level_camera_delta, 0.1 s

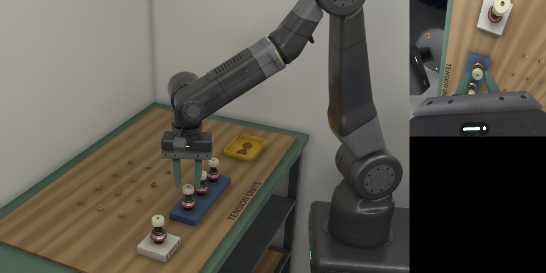R -37 677 1091, 0 100 0, -100 0 6, 34. Camera 780, 0 46 89, 100 0 0

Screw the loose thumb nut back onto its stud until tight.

R500462501500500500536
